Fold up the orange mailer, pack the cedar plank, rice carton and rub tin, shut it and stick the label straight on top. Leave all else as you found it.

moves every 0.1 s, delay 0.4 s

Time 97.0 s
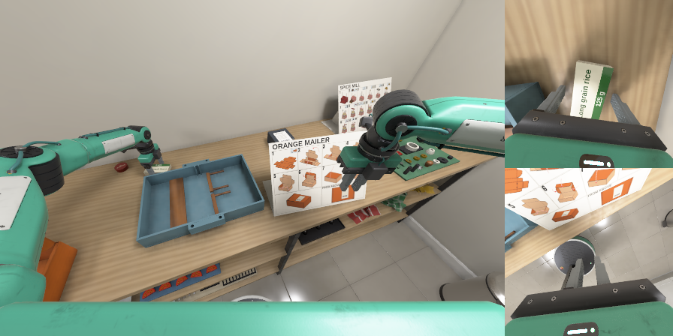C546 R573594321500600500600500500022e656534279 L389658399500600500497500600069e384569312 E500546

hold
L500498499
L500497499
L500489499
L500478499
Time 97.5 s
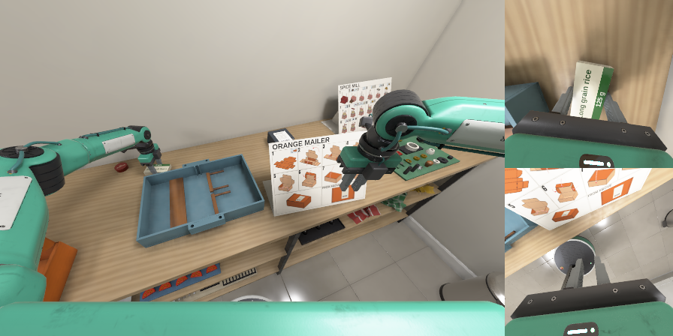C546 R573594321500600500600500500022e656534279 L389658399500600500497500600057e384569311 E500546

L501465499
L501456498
L501451498e494476497
L501451498e497475497
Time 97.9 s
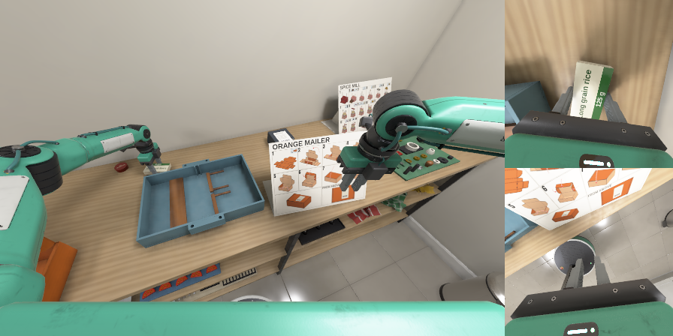C546 R573594321500600500600500500022e656534279 L389654399500600500497500600057e382566311 E500546

L503447496
L504443494500501500500
L504440492
L504439491500501499500e497474494
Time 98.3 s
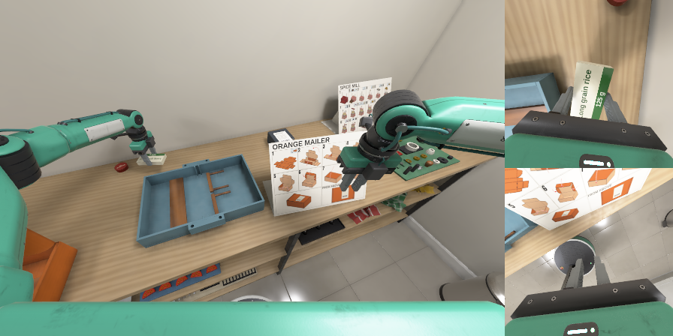C546 R573594321500600500600500500022e656534279 L389635399500600500498500600057e379556308 E500546

L504439492500501499500e500474496
L505440492499502500500e503475497
L505440492e504477497
L504440492500501500500e505477499
